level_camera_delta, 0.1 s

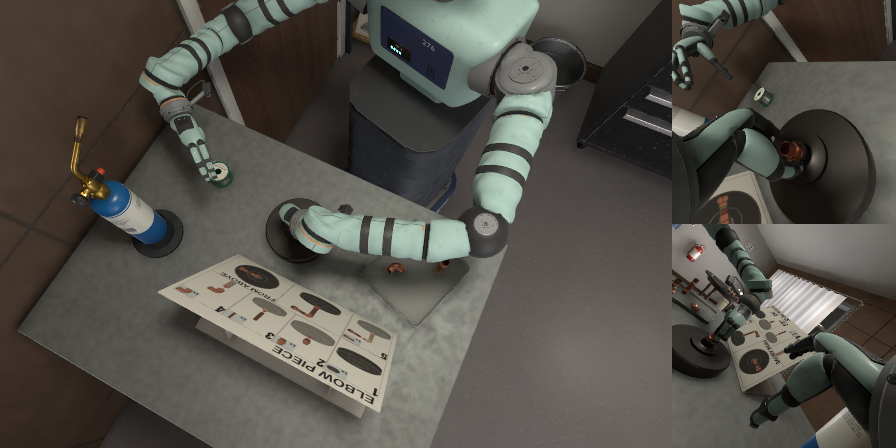R -283 814 412, 24 82 -52, 33 -57 -75, 81, tips 13 -10 103, 18 89 104, 3 90 105. L -99 914 311, 2 100 -1, 77 -2 -64, 17, tips 13 -19 105, 13 -60 105, 6 -36 61. Base. Camera 979, -1 95 32, 100 1 0

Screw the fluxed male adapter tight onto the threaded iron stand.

R500500500500500500500t500500500i500500500m500500500 L500499501501449502499t500500500i500500500m500500501 B500500500
